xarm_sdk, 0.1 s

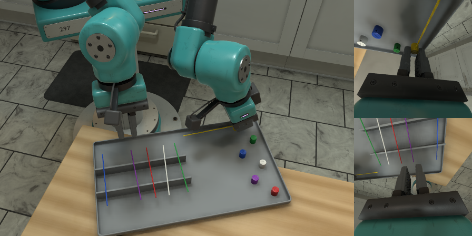R 691 -98 99, 26 -1 -97, -11 -99 -1, 14. L 714 154 43, 1 32 -95, -100 7 1, 13. Camera 1149 -158 659, -61 22 -76, 34 94 0
right.set_servo_cartesian([691.1, -97.7, 98.6, -179.1, -15.1, -6.6])
right.set_gripper_position(127)
left.set_servo_cartesian([713.8, 154.4, 43.5, 179.2, 18.8, -94.2])
left.set_gripper_position(119)

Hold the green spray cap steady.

right.set_servo_cartesian([690.2, -98.9, 92.3, -180.1, -15.2, -6.5])
left.set_servo_cartesian([713.5, 154.9, 30.1, 179.9, 19.3, -94.9])
left.set_gripper_position(0)
